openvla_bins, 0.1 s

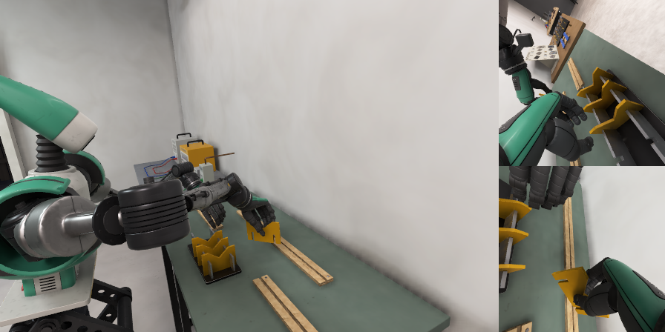R 42 205 867, 45 88 13, 23 -26 94, 1, tips 16 40 124, 21 57 126, 4 55 125, -12 52 121, -28 53 109. L -132 202 985, 40 83 38, -45 -18 87, 30, tips 15 -25 124, 21 -69 125, 4 -69 125, -12 -70 122, -28 -72 110. Base. Camera 548, -8 -97 -25

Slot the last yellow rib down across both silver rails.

116 128 131 127 116 125 0 128 128 128 128 128 128 128 128 128 128 128 128 128 128 128 127 121 144 126 117 128 142 128 130 127 128 126 128 128 126 127 128 125 128 129 127 128 128 128 128
